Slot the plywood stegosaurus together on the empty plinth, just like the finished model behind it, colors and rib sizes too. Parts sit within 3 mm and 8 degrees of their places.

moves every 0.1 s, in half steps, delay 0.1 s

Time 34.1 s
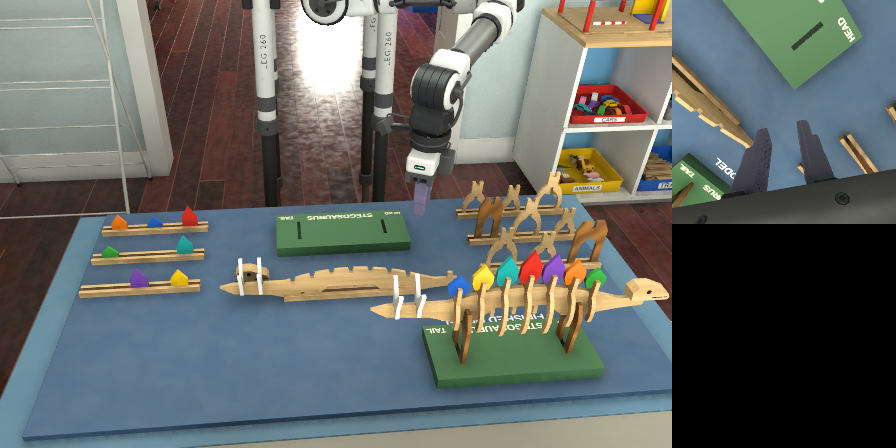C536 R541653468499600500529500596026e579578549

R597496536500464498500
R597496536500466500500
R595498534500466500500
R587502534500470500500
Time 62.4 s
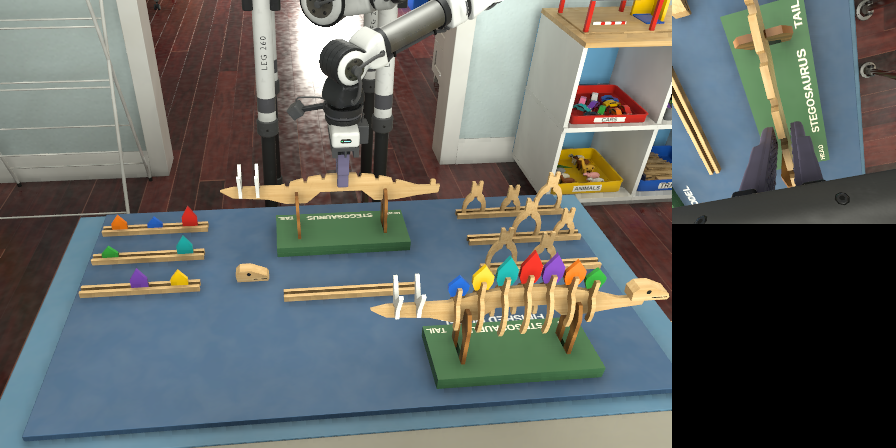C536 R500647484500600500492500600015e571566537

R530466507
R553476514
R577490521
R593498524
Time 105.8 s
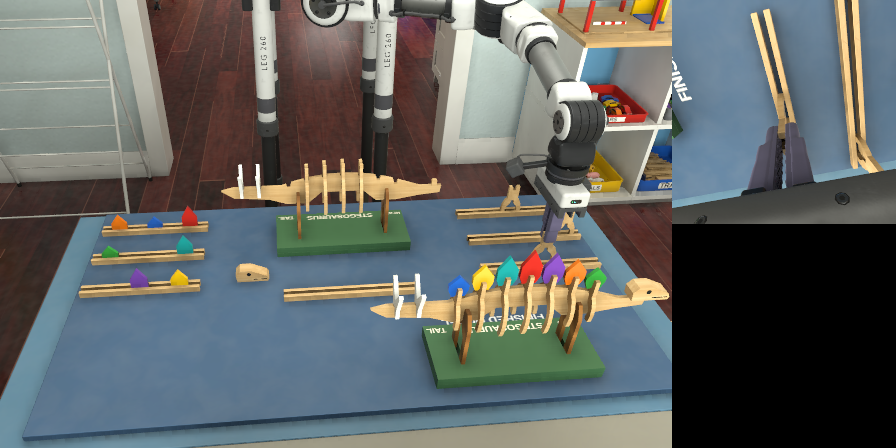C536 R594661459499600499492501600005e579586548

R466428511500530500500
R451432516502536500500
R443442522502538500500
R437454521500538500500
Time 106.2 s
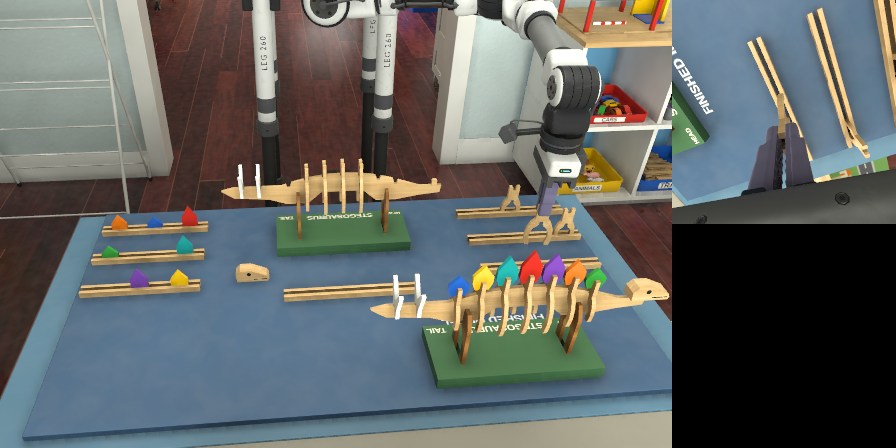C536 R586647462500600500515500599005e580577552

R435460521500536502500
R435464521502538502500
R437468521502538500500
R437472521500538500500
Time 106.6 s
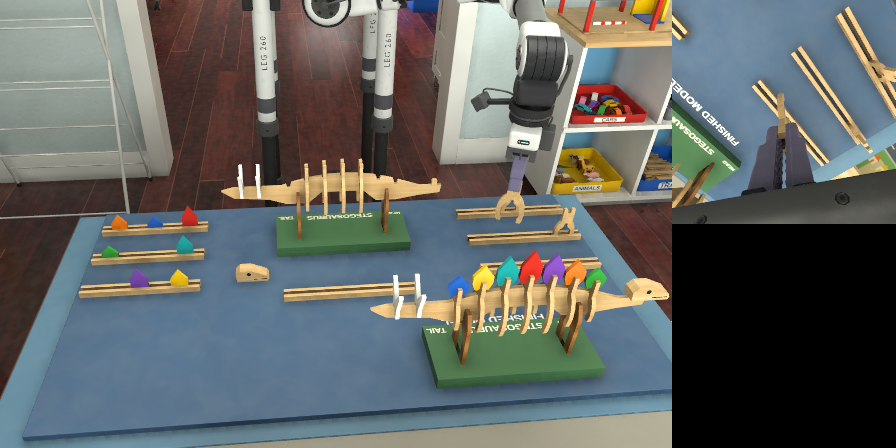C536 R574639466500600500538500592005e580573556

R437474521500538502500
R437476521500538502500
R435476521502536500500
R435478521502536500500
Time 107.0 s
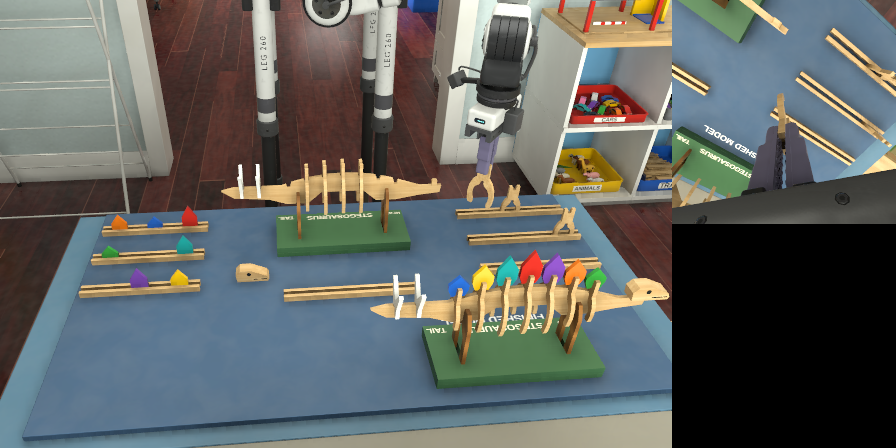C536 R559633471500600499565501576005e580569560

R435478521500538500500
R435478523500538502500
R433478523500538502500
R431482523500538500500
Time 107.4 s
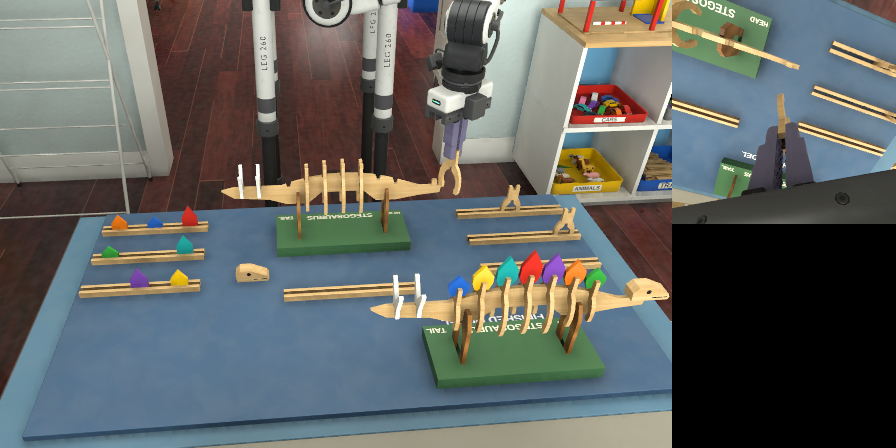C536 R545628476500600500583500555005e579567560

R429482523500538500500
R425484525502538500500e493486486
R423488527502536500500e493488482
R425500525500534500500e493496478
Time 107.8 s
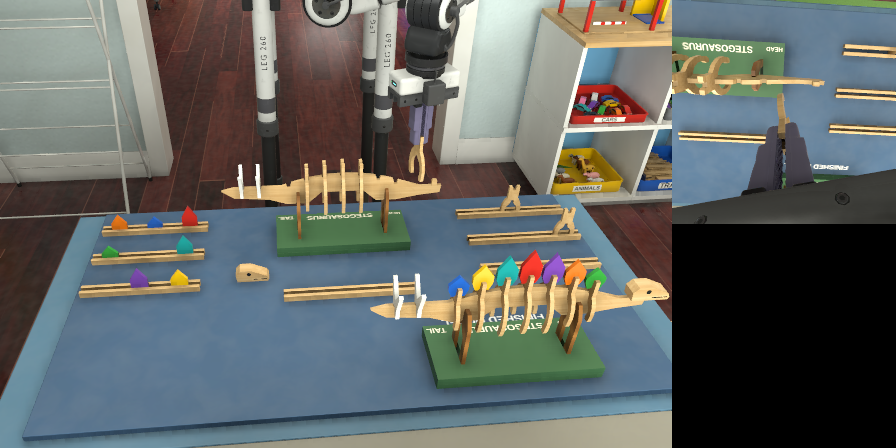C536 R530625481501600500596499530005e578564557

R431514523500532502500e495504478
R453534516500524502500e499516480
R478550507500514500500
R494552502
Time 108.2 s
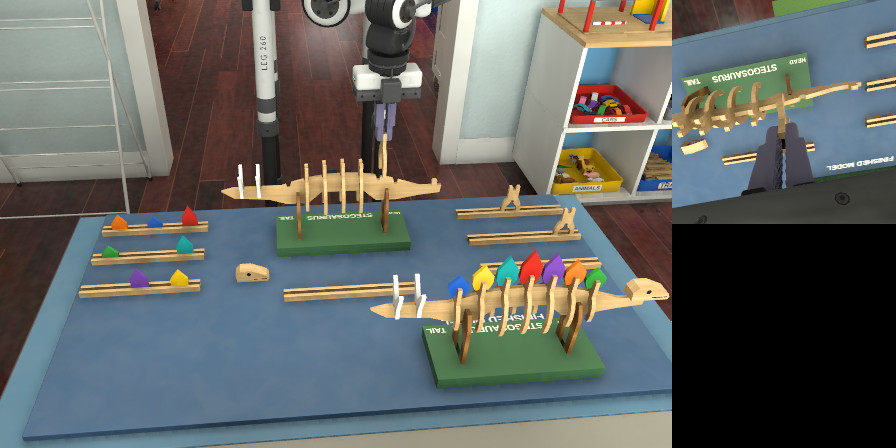C536 R518629485501600500600500510005e578567553

R498546500
R500526502
R500508500
hold
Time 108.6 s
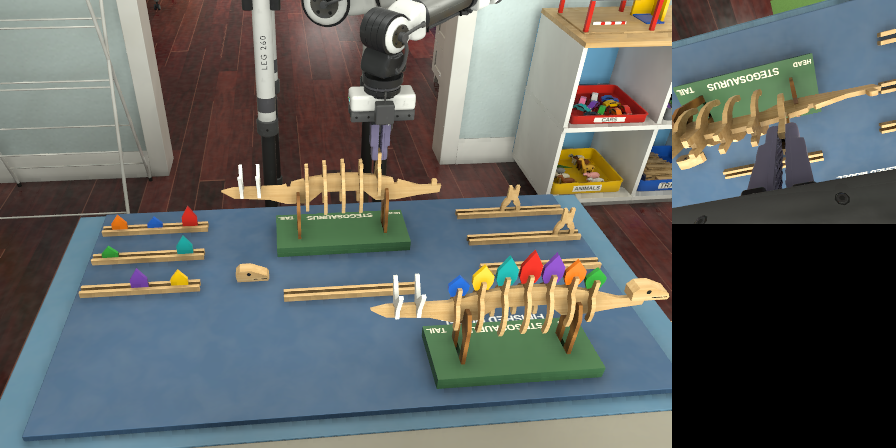C536 R517637486501600500600499509005e578570552

hold
R500508500500500502500
R500516502
R502520502
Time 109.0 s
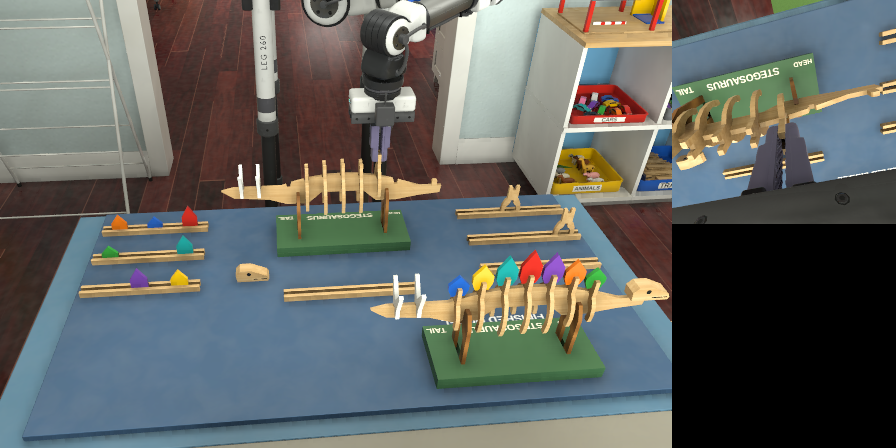C536 R517639486500600500600500509005e578571552

R500520500
R500520500
R500518500
R500516500
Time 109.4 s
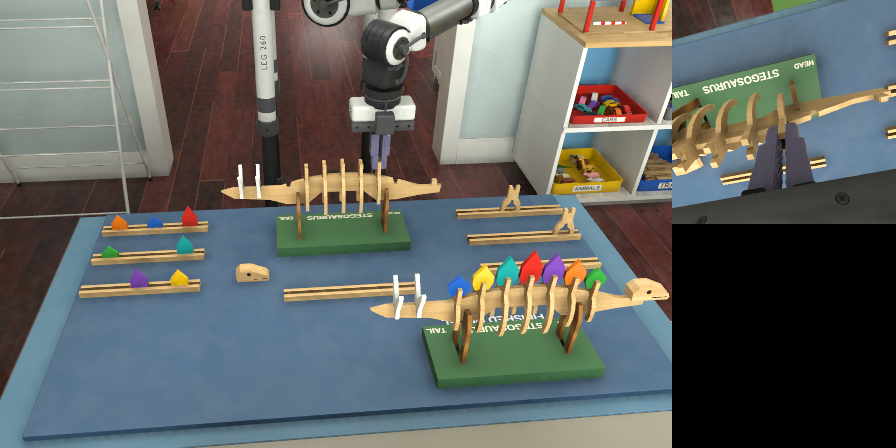C536 R517642486500600499600500509005e579573552

R500514500
R500510500
R500506500
hold
hold
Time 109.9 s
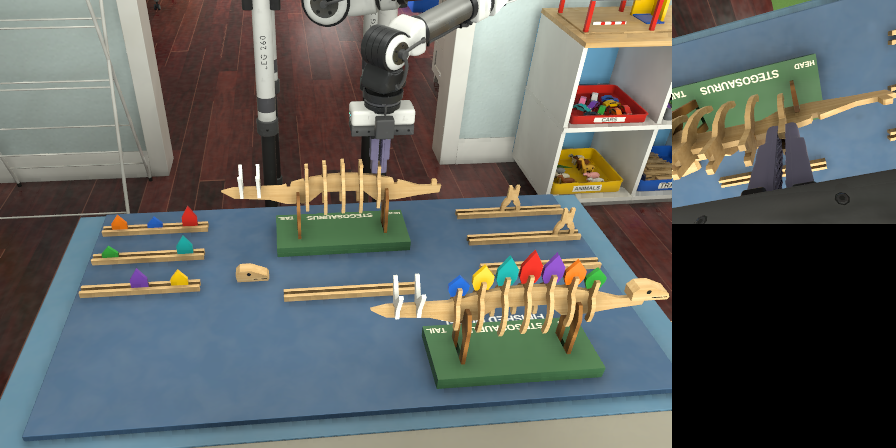C536 R517644486500600499600500509005e579574552

R500504500
R500502500502500500510
R500500500
hold
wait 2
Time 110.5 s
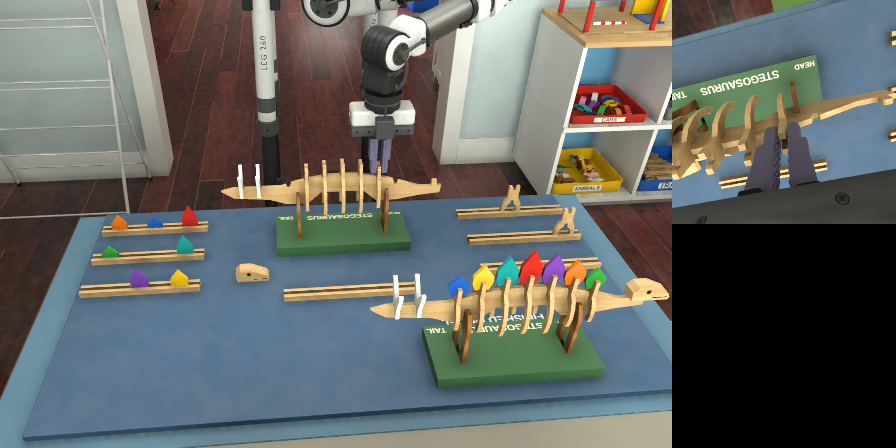C536 R517644486500600500600500509015e579574551

hold
R500498500
R500482500
R502464500
R516464503500490500500
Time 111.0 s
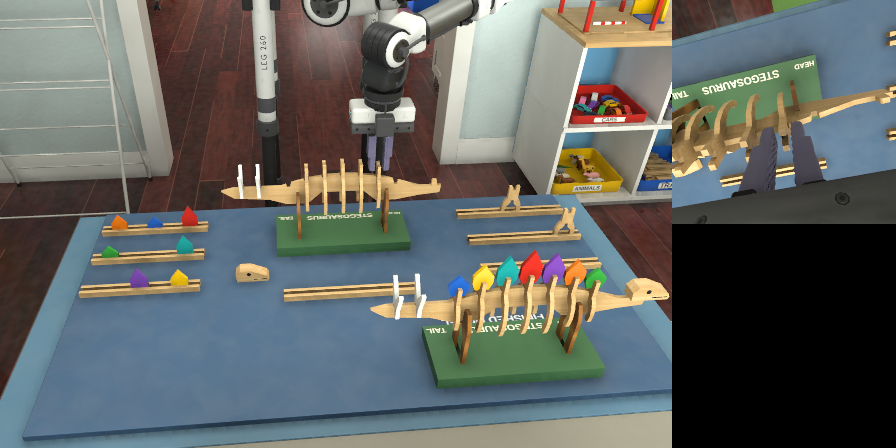C536 R517641486500600500600500509015e579573552

R534474507500480500511
R553490514500472500500
R565502517500466500500
R569510519500462500500
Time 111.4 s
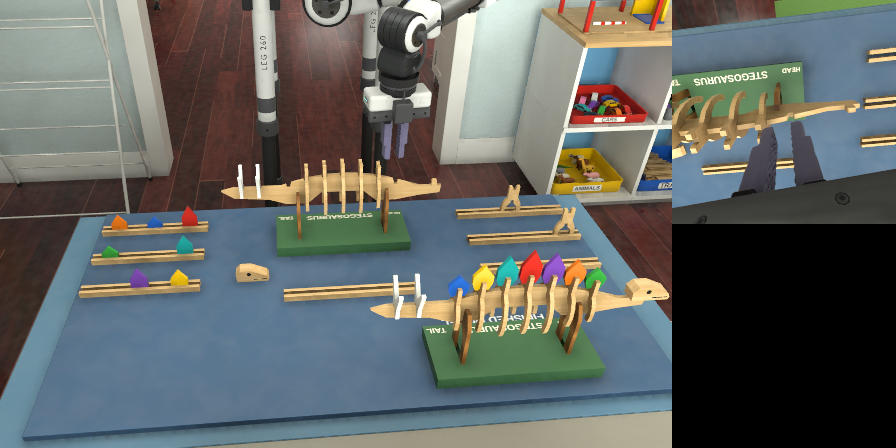C536 R527637488500600500596500527015e580570561

R567512517500462500500
R563514517500462500500
R561516515500462500500
R561516515500462500500
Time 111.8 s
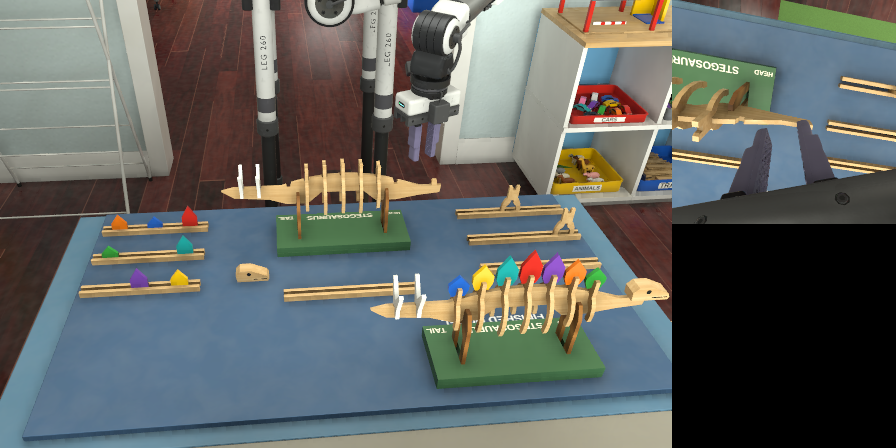C536 R541640491499600500585501553026e582571572

R559516515500462500500
R557516514500462498500
R557516514500462498500
R557516514500462500500
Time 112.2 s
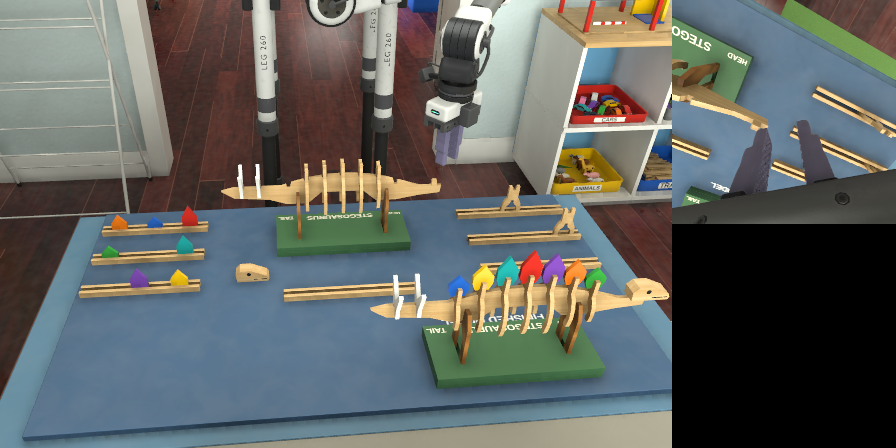C536 R554643494500600500567500575026e582572580

R557518516500462500500
R555520514500462500500
R557520514500462500500
R559520515502462500500
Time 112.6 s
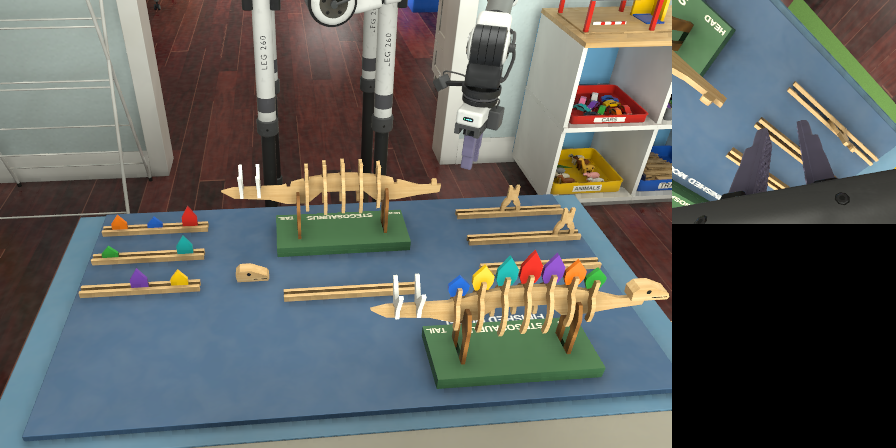C536 R566647497499600499543501590026e583574586

R559520517502462498500
R559524515500462498500
R561526517500462500500
R563530517500462500500
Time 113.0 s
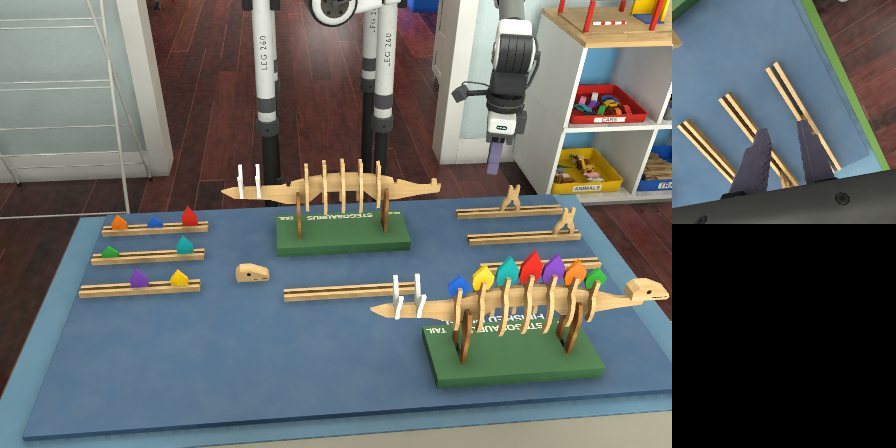C536 R579652501500600500516500599026e582576590

R561534517500462498500
R548536512500470498500
R532534507500478500500
R516520503500488500500
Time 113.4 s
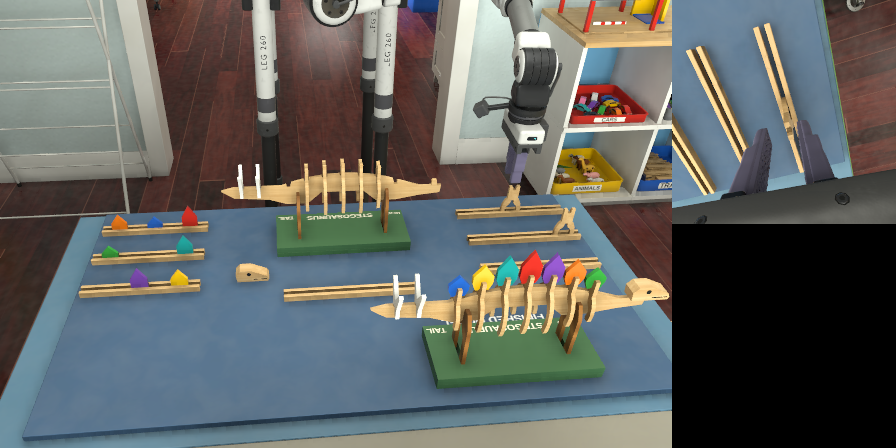C536 R589660503500600500493500600026e583580591

R506508502
hold
hold
R502514500
R504528502
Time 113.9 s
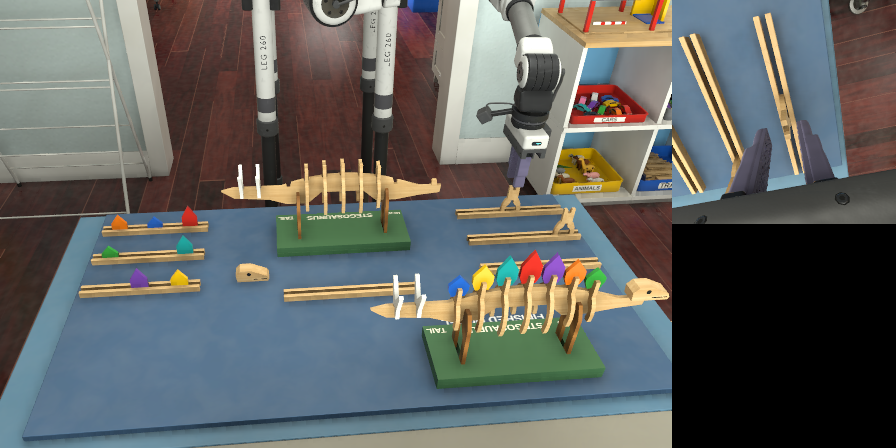C536 R590661504500600500491500600026e583581591

R502534502
R500530500
R500518500
hold
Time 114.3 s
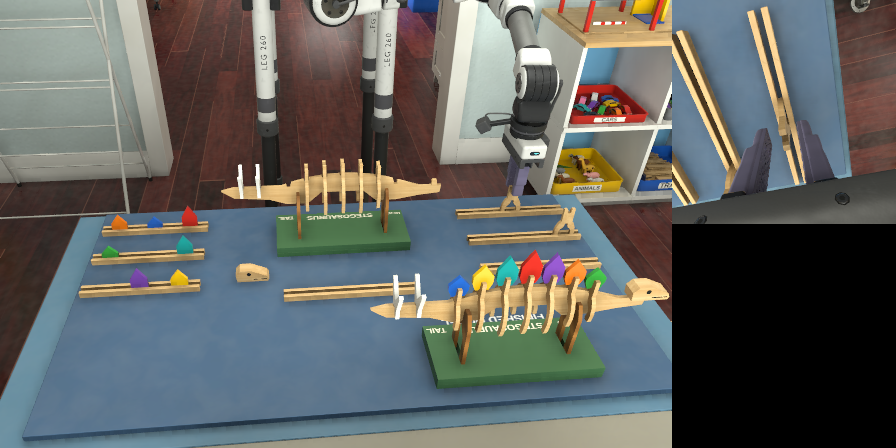C536 R590667504500600500492500600026e583584590

hold
R500500500498500500474
hold
R500500500500500500500
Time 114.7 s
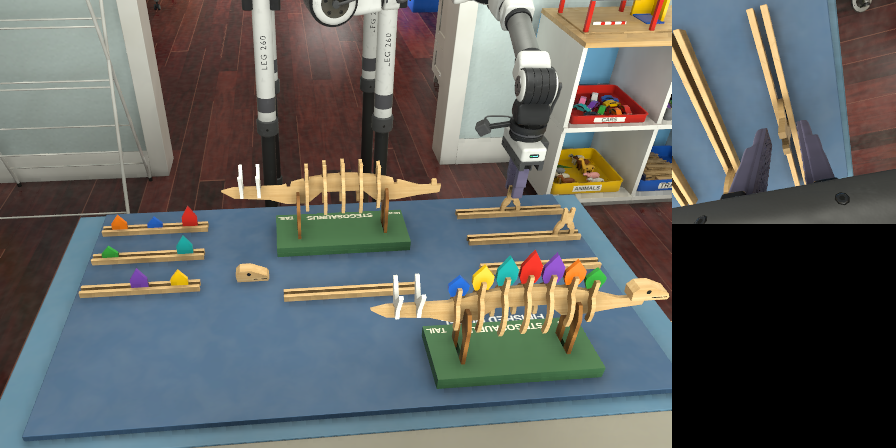C536 R590668504500600500491500600026e583584591

hold
hold
hold
R500496500
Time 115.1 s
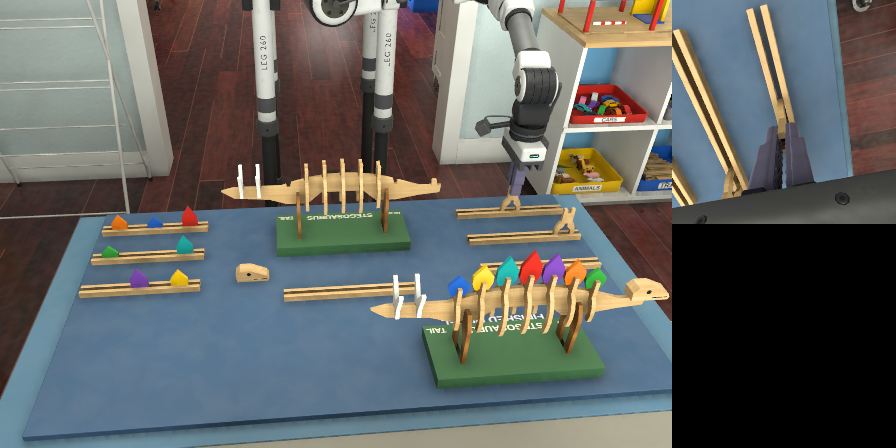C536 R590668504500600500492500600005e583584591

R500478500500502500500
R496456498500508500500
R480440495500520500500
R460434490500530500500
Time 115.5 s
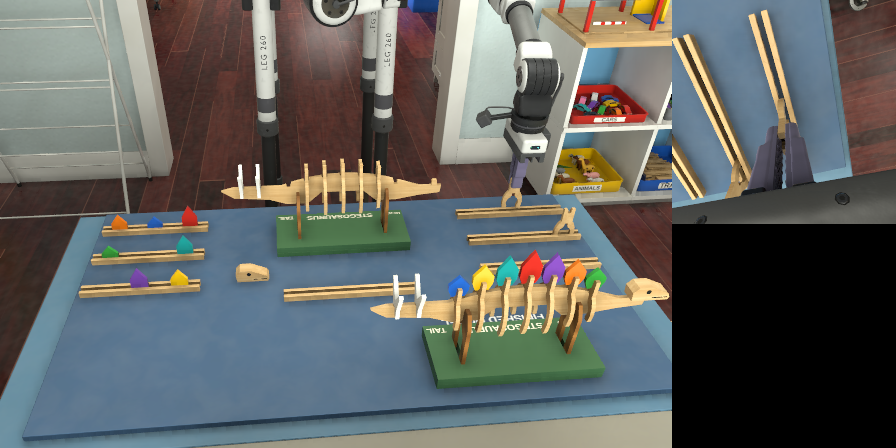C536 R589660503500600500499500600005e583579591

R449438486500536500500
R443446482500538500500
R441454481500540502500
R443460484500540500500
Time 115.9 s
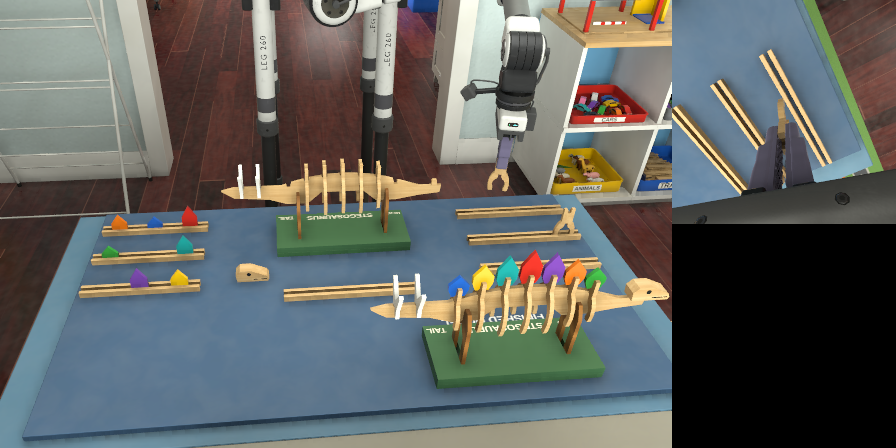C536 R577648500500600500526500597005e582573589

R443462484500538500500
R441464483500538500500
R443466484502538502500
R443468484500540502500
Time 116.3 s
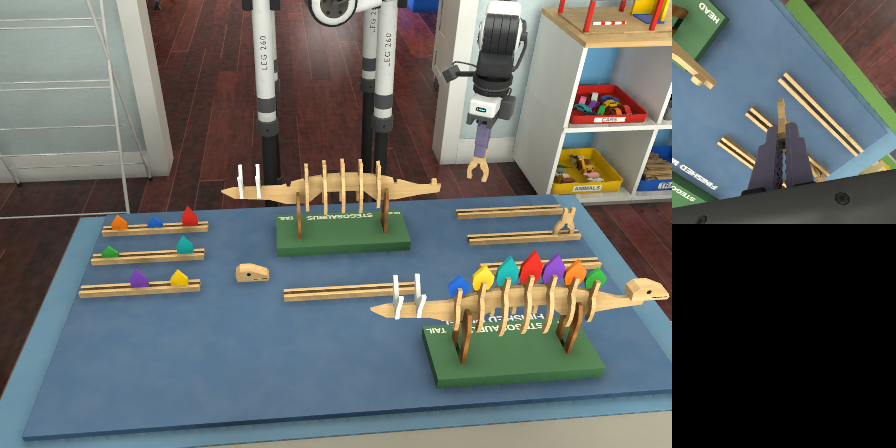C536 R565640497500600500552500585005e582569585

R443468484500540500500
R443470484500538500500
R441470481500538500500
R443470484500538500500
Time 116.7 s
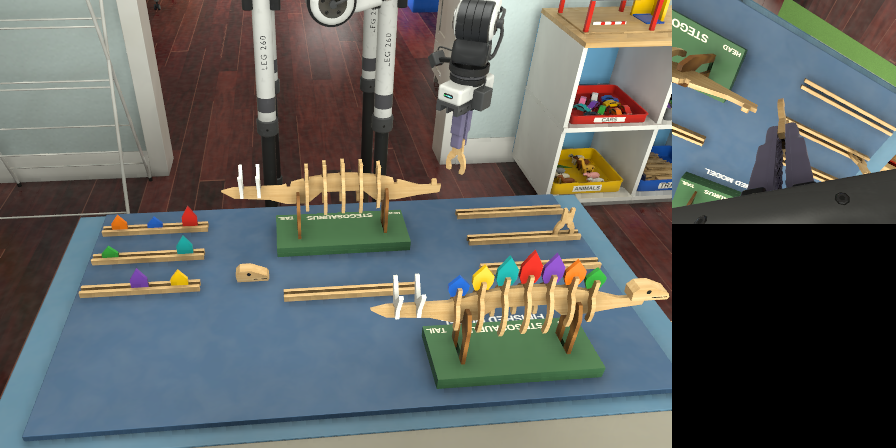C536 R552633493500600500574500567005e581567579

R441468483500538500500
R441468483500538500500
R439468481500540500500
R435472481500540502500
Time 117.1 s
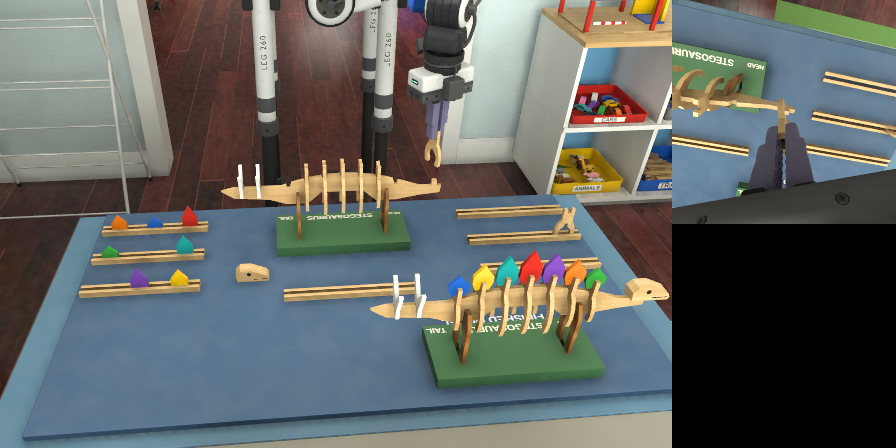C536 R539627490501600500590500543005e580564571

R435488481500536500500
R439508483500534500500
R454540488500534500500
R472566493500532502500
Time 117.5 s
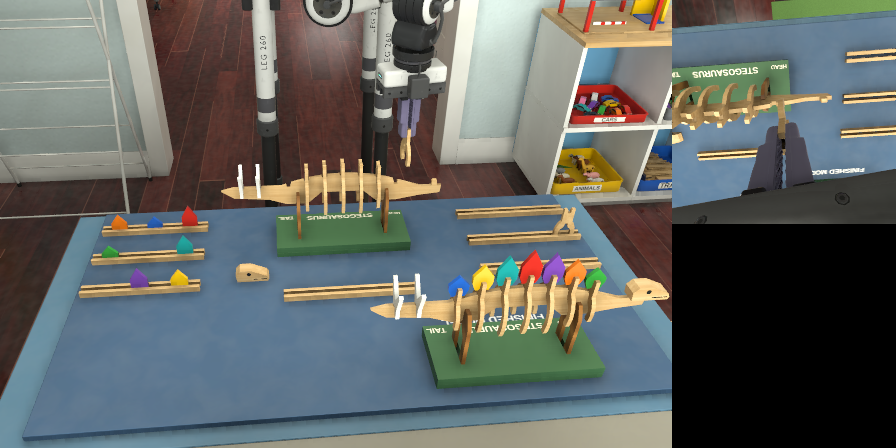C536 R527628487501600500598499518005e579566561

R488566497500522502500
R496550500500508500500
R500528500
R500510500
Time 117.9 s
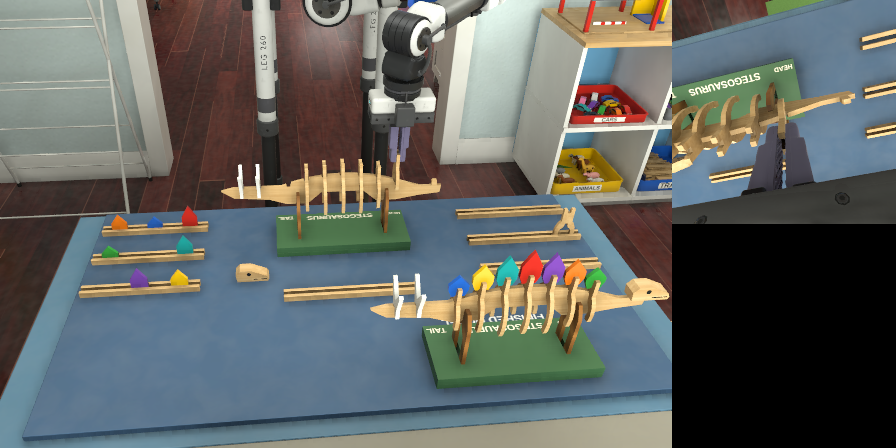C536 R526639486500600500600500509005e580572558

hold
hold
R500508500
R500516500
R500520502
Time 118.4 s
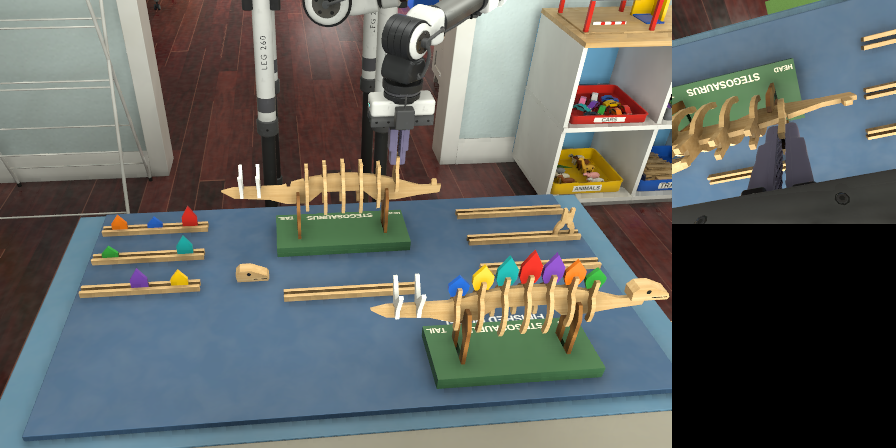C536 R526640486500600500600500509005e580573558

R500520502
R500520500
R498520500
R498518500
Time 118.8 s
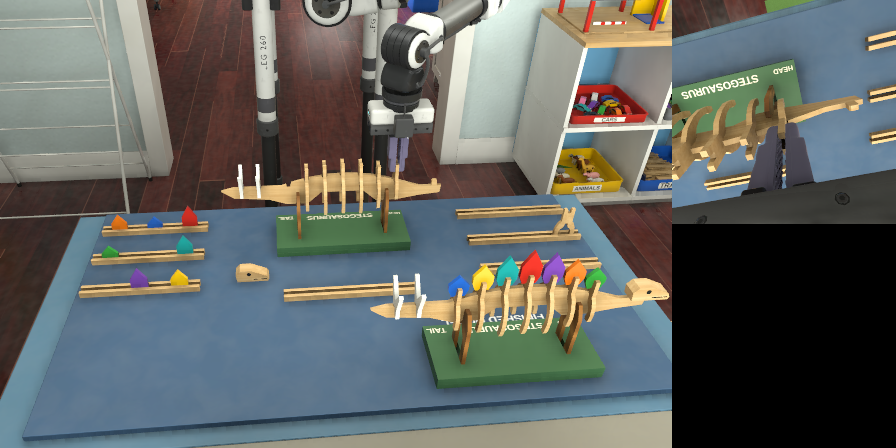C536 R526644486500600500600500509005e580575558

R500514502
R500510502
hold
R500506500
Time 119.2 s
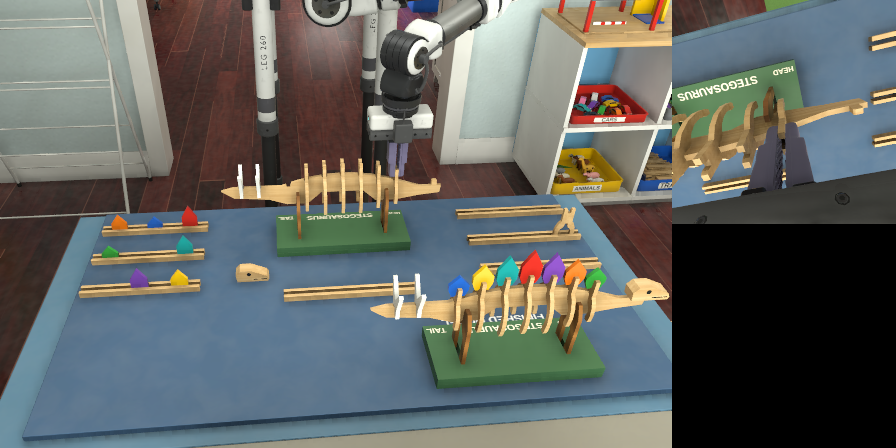C536 R526646486500600499600500509005e581575558

hold
hold
R500502500
R500502500500502500510
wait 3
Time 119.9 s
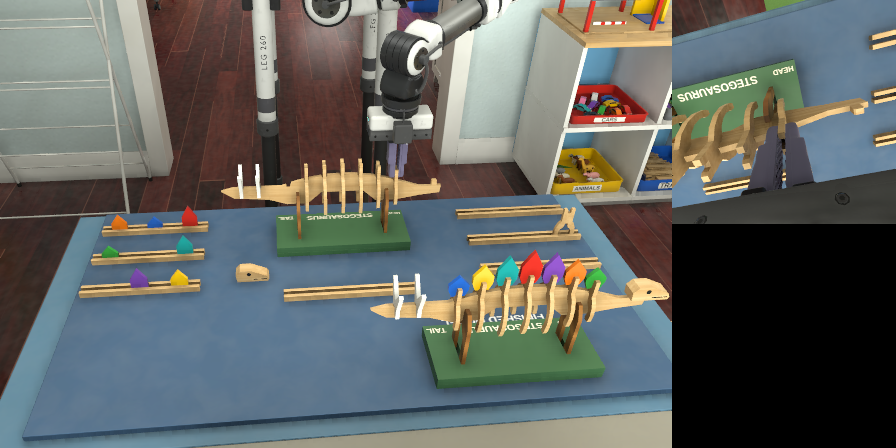C536 R526646486500600499600500508009e581576557

R500500500
hold
R500496500
R500480500
R504464500500498500500
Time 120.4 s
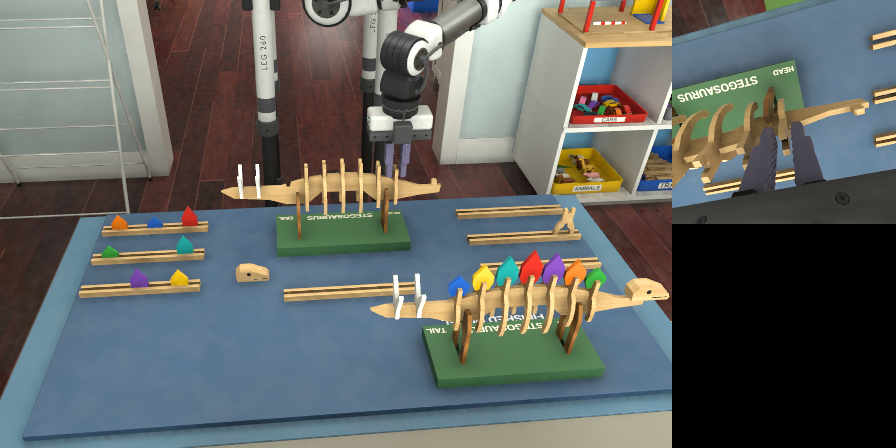C536 R526646486500600500600500508015e581575558

R518464501500490500500
R536474500500482500511
R560488497500472500500
R578498497500466500500
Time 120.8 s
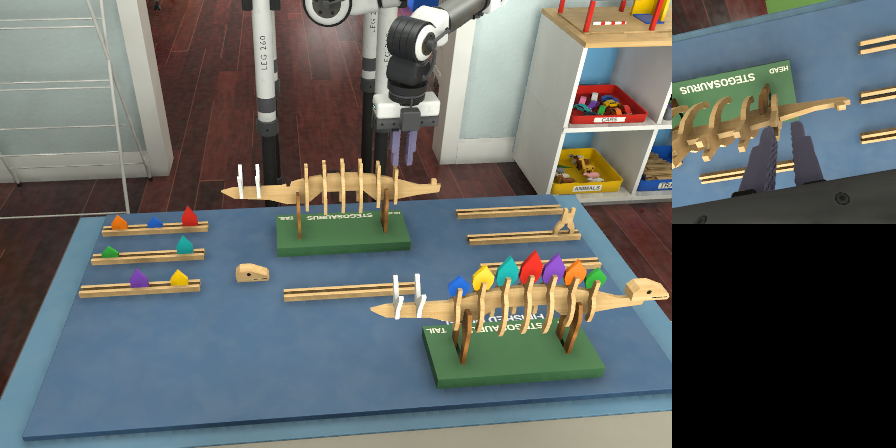C536 R531639486500600499599500517015e581572563

R584506498500462500500
R580510497500462500500
R576514497500462500500
R574514497500460500500
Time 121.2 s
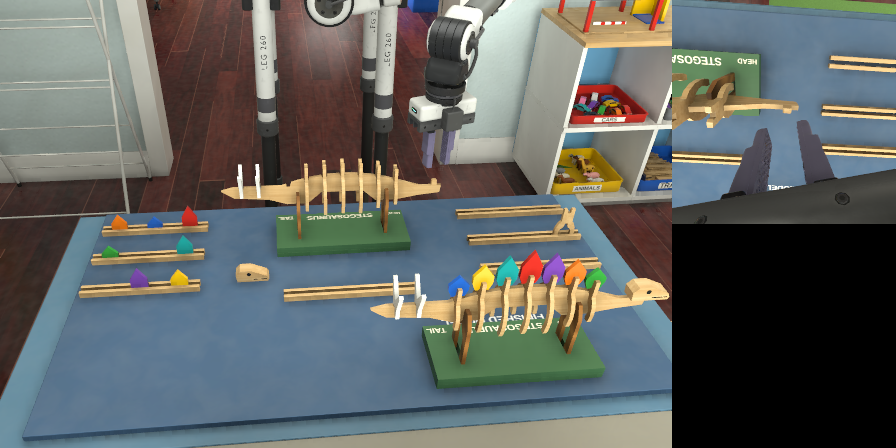C536 R548641485500600500590500543026e582573570

R572514497500460500500
R572514497500462500500
R570514499500462498500
R568516499500462498500
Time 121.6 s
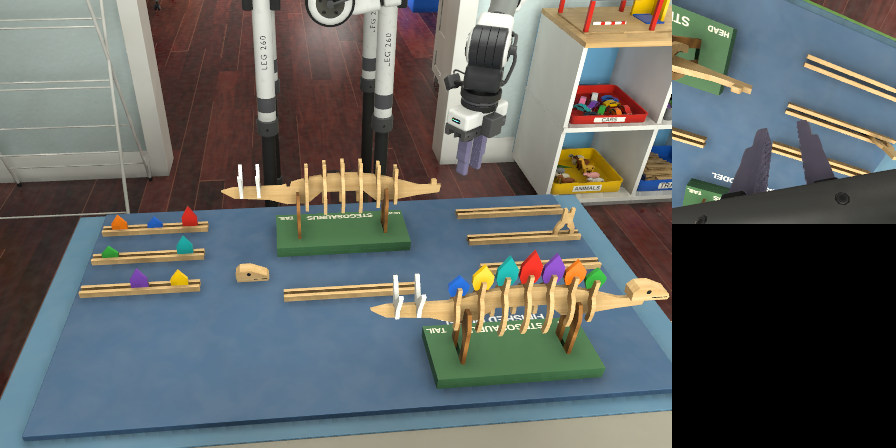C536 R563644485499600500574501567026e583575573

R568516497500460500500
R570516497500460500500
R570516499500462500500
R570516499500462498500
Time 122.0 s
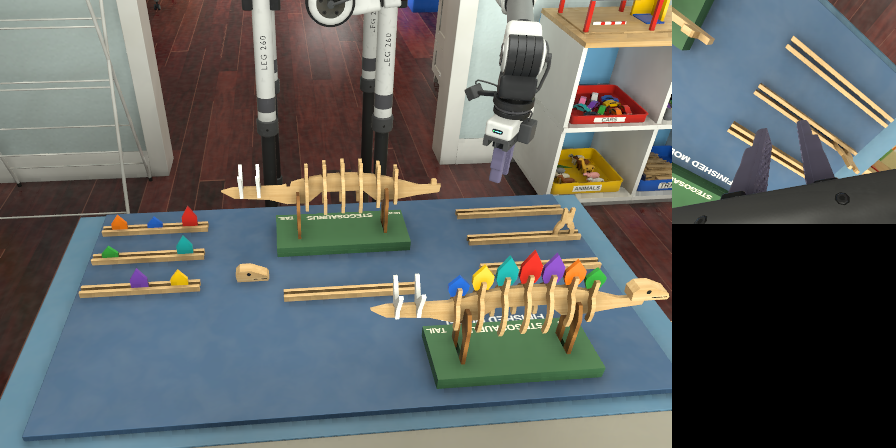C536 R578647484500600500552500586026e583577574

R570518499500462498500
R570520497500462498500
R572522497500460500500
R576524497500460500500
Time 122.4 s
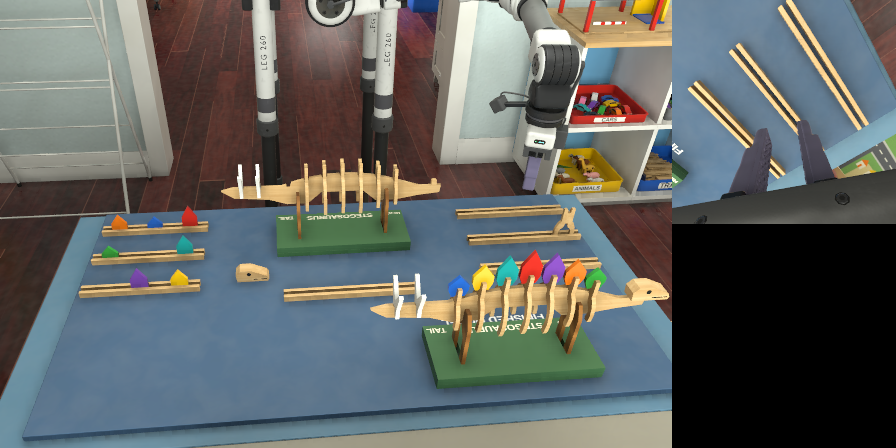C536 R593651484500600500526500597026e584580573

R578530497500462498500
R574534497500464498500
R558536498500472498500
R538530500500480498500
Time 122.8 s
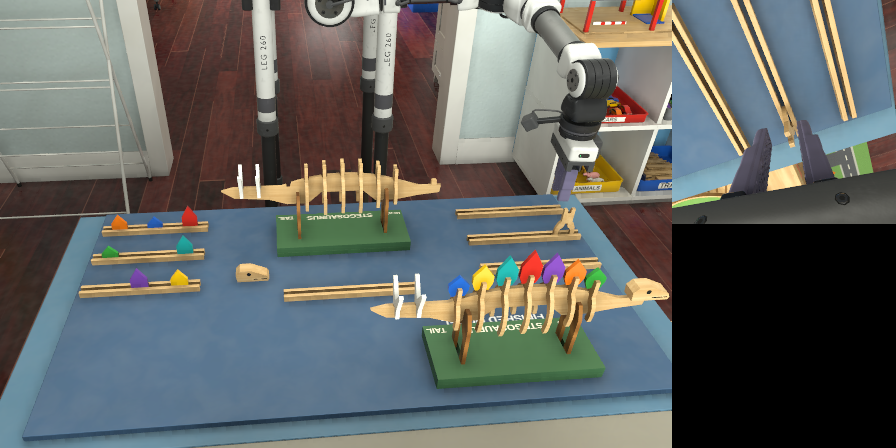C536 R609657483500600500498500600026e584584568

R518518501500488500500
R506506500
hold
hold
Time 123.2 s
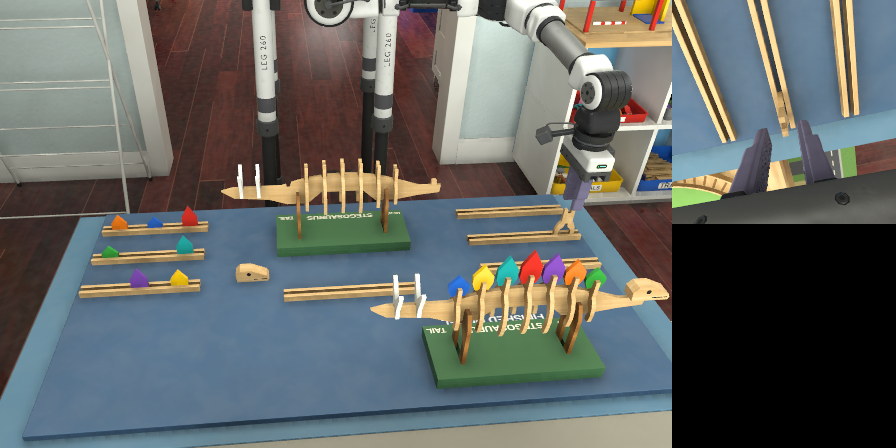C536 R612661483499600500491500600026e584586567

hold
R498514500498502500500
R498528498
R498534498
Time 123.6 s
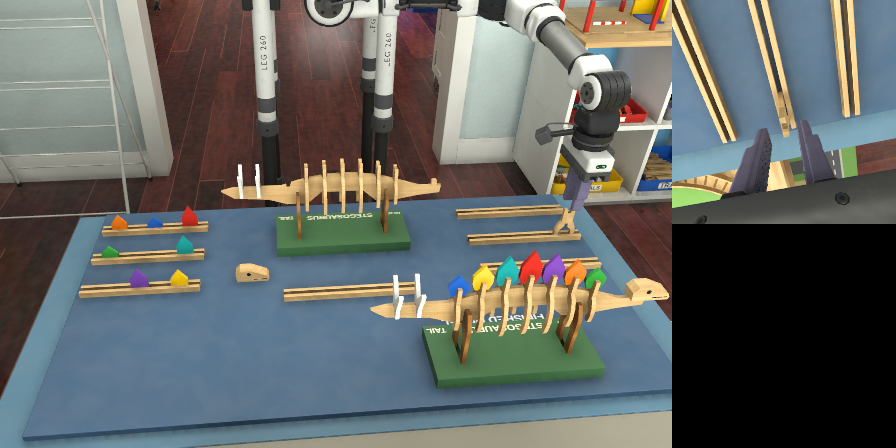C536 R612662483500600500492500600026e584588568

R498528498
R498516500
hold
hold
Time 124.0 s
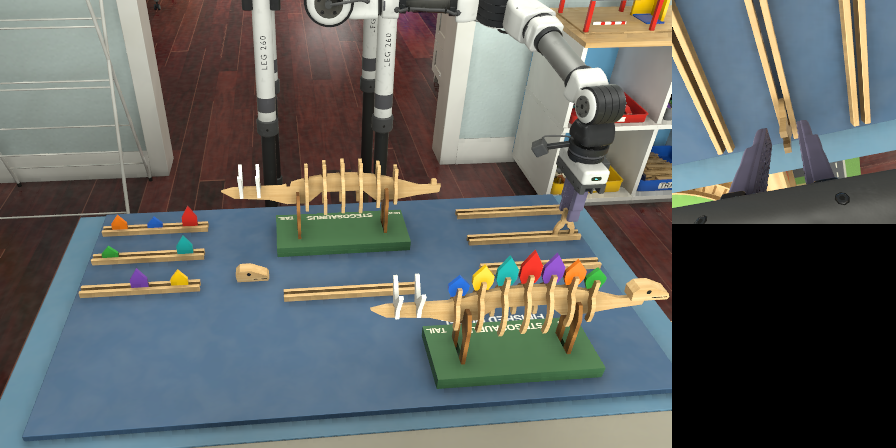C536 R612667483500600500492500600026e584590567

R500500500500500500474
hold
hold
hold
hold
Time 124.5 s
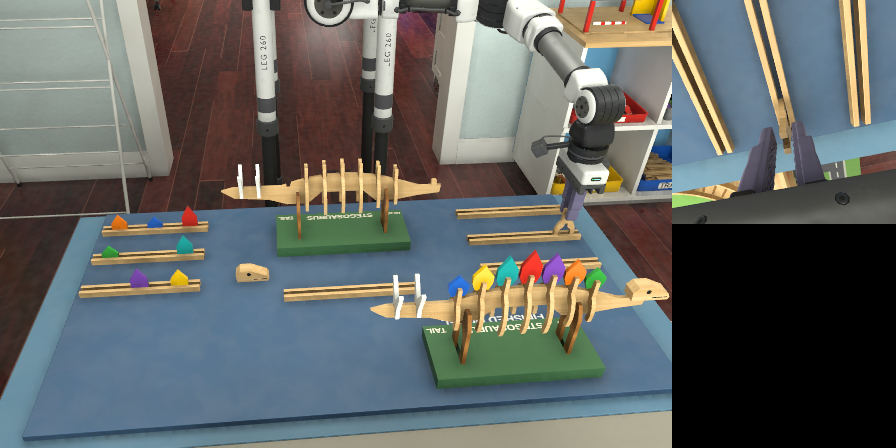C536 R612667483500600500492500600006e584590567

hold
R500498500
R500480500
R498456500500504500500
